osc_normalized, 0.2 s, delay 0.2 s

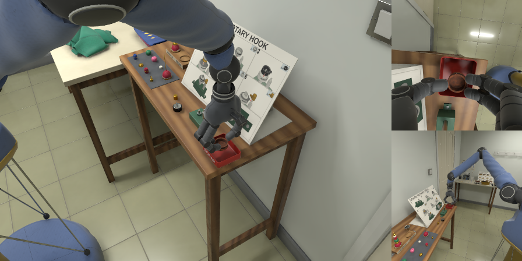R 332 -780 49, -1 1 -100, -76 65 2, 32, tips 0 -28 158, 15 25 160, -15 26 160. Base. Camera -296 -925 738, 67 24 -70, 30 -95 -4

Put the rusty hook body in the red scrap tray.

[-0.002, 0.000, -0.012, 0.000, 0.000, 0.000, 0.78, 0.000, 0.000, 0.000, 0.000, 0.000, 0.000, 0.000, 0.000, 0.000, 0.000, 0.000, 0.000]
